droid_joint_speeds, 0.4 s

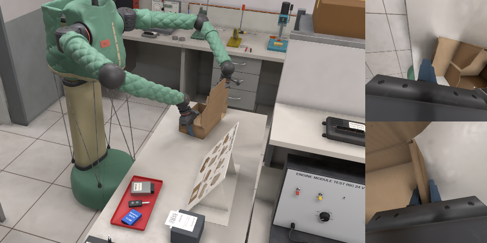R joints 93 27 -123 103 58 -54 90, 785 -42 20, 38 3 -92, 5 -100 -2, 18. L joints 81 57 -99 98 94 -64 41, 777 322 66, 1 -26 -96, 4 -96 26, 0. Torso joints 782. Base. Camera 1571 -1506 1180, -42 72 -55, 85 53 4

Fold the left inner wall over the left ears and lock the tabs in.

[0.00, 0.00, 0.00, 0.00, 0.00, 0.00, 0.00, 0.84, -0.14, -0.02, 0.09, -0.03, 0.15, 0.21, -0.11, 0.86, 0.001, 0.000, 0.000, 0.000]
